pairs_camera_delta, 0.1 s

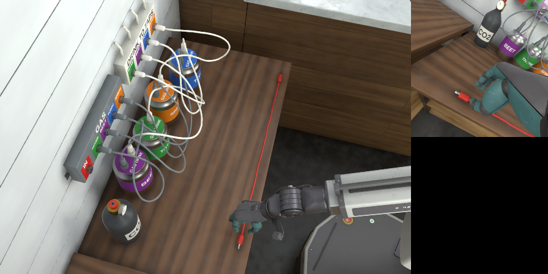R 122 294 1351, -4 63 78, -96 -24 14, 28, tips 15 26 122, 24 69 123, 6 69 123, -9 32 79, -18 32 70. Base. Camera 2155, 0 -49 -87

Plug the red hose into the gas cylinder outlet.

position x=-2 y=+7 z=+11 rotation rx=+0.3 ry=-0.6 rz=-0.4 grip=+1 thumb thumb_x=+0 thumb_y=-1 thumb_z=+0 index index_x=+0 index_y=+1 index_z=+0 ring ring_x=+0 ring_y=+0 ring_z=-1 little little_x=+0 little_y=+0 little_z=+0 | base forward=+0 left=+0 turn_left=+0.0
